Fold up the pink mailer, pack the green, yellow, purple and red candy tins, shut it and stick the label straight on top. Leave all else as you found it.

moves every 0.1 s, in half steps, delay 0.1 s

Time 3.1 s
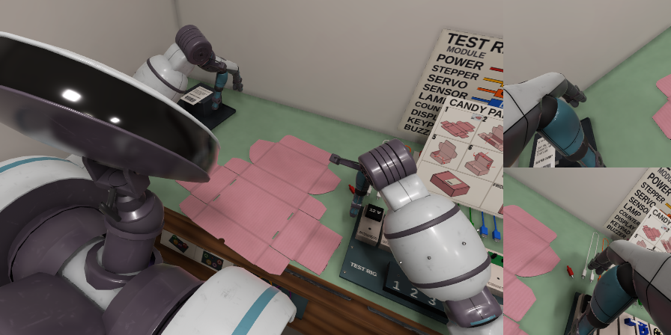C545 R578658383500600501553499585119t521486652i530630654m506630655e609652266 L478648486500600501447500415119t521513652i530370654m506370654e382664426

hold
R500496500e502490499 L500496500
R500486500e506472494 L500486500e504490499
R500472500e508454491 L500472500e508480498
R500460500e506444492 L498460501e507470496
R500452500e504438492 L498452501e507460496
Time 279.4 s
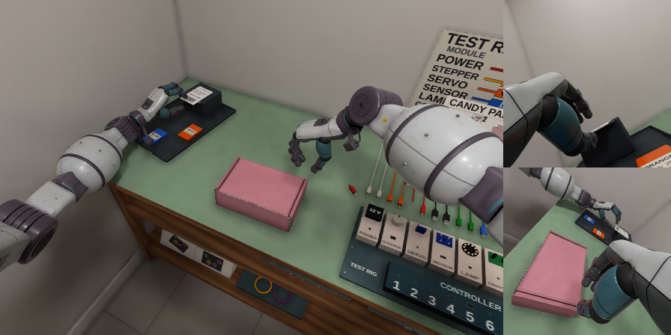C545 R539646399500600500419500559026t521535653i530581654m506581654e600580281 L433664499553547570472588463029t522466653i530417654m506417654e376645346

L524508533
L516504519
hold
hold
Lt500499500i500501500m500502500
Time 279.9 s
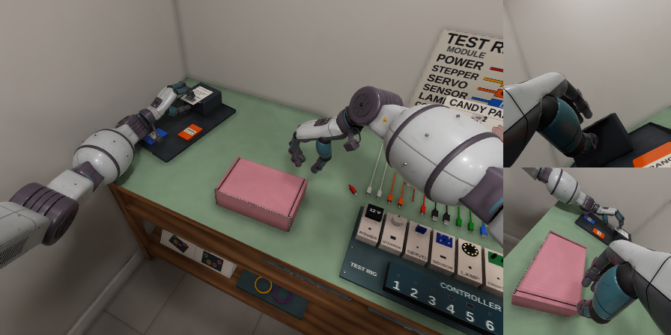C545 R539646399500600500419500559026t521535653i530581654m506581654e600580281 L437666505553547570471588462030t522467653i530417654m506417654e382642350

L500500500t500495500i500504500m500505500
hold
Li500504500m500505500
Lt500496500i500505500m500505500
Lm500505500
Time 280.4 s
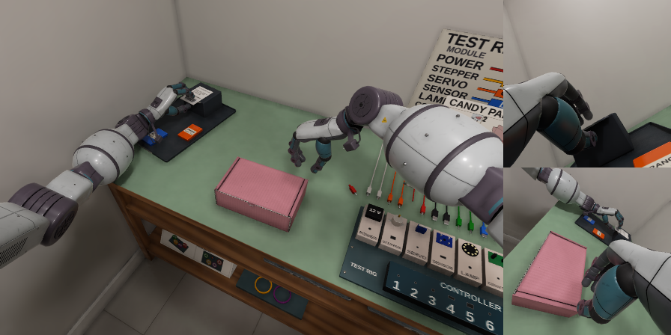C545 R539646399500600500419500559026t521535653i530581654m506581654e600580281 L437666505553547570471588462021t522463653i530421654m506422654e382642350

Lt500496500i500505500m500505500
Lt499496500i500505500m500505500
Lt499496500i500505500m500505500
Lt500496500i500505500m500505500
Lt500496500i500505500m500505500
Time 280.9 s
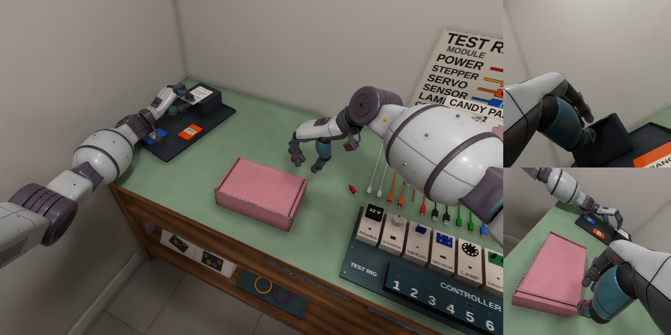C545 R539646399500600500419500559026t521535653i530581654m506581654e600580281 L437665505553547570471588462007t521457653i530429655m506430655e382642350

Lt500496500i500505500m500501500
Lt500496500i500505500m500500499
Lt500494500i500501500
Lt500497499i500503499m500503499
Lt501492497i500507497m500505499
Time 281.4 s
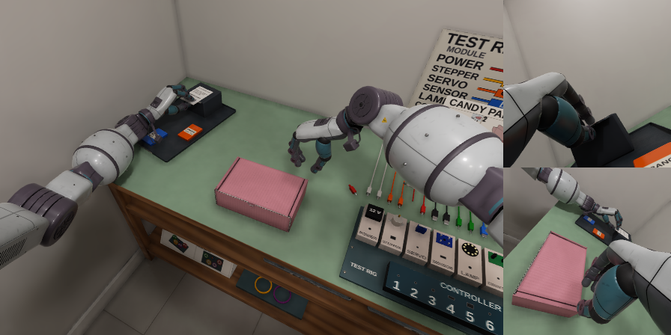C545 R539646399500600500419500559026t521535653i530581654m506581654e600580281 L437665505553547571471588462002t521454654i530432656m506431654e382642350

Lt501488495i500511495m501506498
Lt501486495i499511496m501506498
hold
hold
L501494502
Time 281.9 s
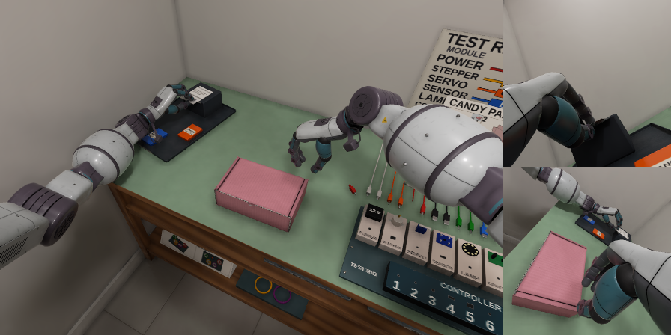C545 R539646398500600500419500559026t521535653i530581654m506581654e600580281 L437665505553547571472588463000t521452653i529433655m506433655e382642350

L502482504i500510496
L501470502e490502497
L500462500
L497456497
L494450496
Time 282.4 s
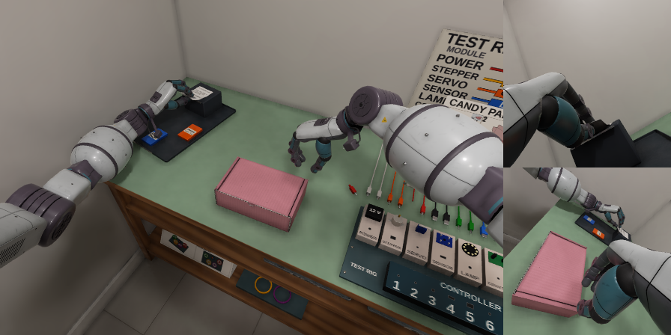C545 R539646399500600500419500559026t521535653i530581654m506581654e600580281 L438658505553547570471588462000t521450652i529435654m506434654e378642349

L488444487
L483438479
L479438474
L481440475
L489464483
